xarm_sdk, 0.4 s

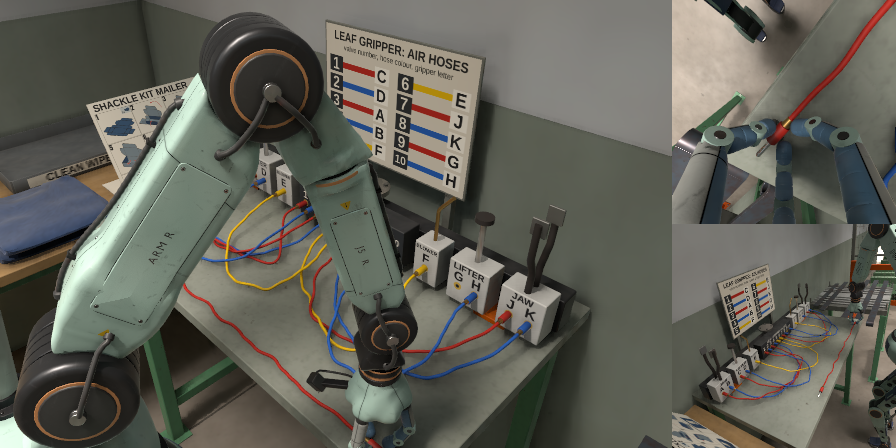R 296 -158 17, -1 0 -100, 99 14 -1, 20, tips 0 -18 146, 15 8 146, -15 9 146. Base. Camera -113 -495 752, 59 60 -54, 72 -70 0
arm.set_servo_cartesian([296.3, -158.4, 17.2, -179.3, -0.1, 98.2])
arm.set_gripper_position(117)
arm.move_thumb(0.0, -18.5, 145.8)
arm.move_index(15.0, 8.4, 145.9)
arm.move_middle(-15.4, 8.9, 145.7)
base.move(0.0, 0.0, 0.0)

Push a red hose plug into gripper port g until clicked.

arm.set_servo_cartesian([298.3, -158.0, 12.4, -173.1, -1.1, 98.1])
arm.set_gripper_position(113)
arm.move_thumb(0.0, -20.1, 146.7)
arm.move_index(10.5, 6.4, 146.8)
arm.move_middle(-16.6, 10.0, 146.9)
base.move(-0.1, 0.0, 0.0)
